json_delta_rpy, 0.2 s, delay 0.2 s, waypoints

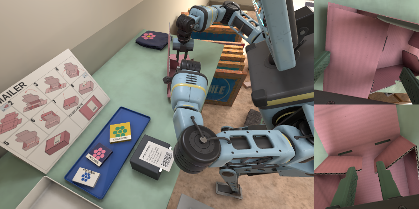R 521 -253 78, 1 1 -100, -98 -17 -1, 31. L 473 -29 92, 12 -54 -83, 18 -81 56, 110. Base. Camera 423 593 641, 19 -63 -75, -96 -27 -2

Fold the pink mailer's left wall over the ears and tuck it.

{"right": {"position": {"x": 0.5, "y": -1.9, "z": -10.0}, "rotation": {"roll": -0.1, "pitch": 0.4, "yaw": 0.5}}, "left": {"position": {"x": 4.5, "y": -23.7, "z": -2.0}, "rotation": {"roll": 3.3, "pitch": 0.8, "yaw": -0.5}, "grip": 0.67}, "base": {"forward": -0.5, "left": 0.4, "turn_left": 0.0}}
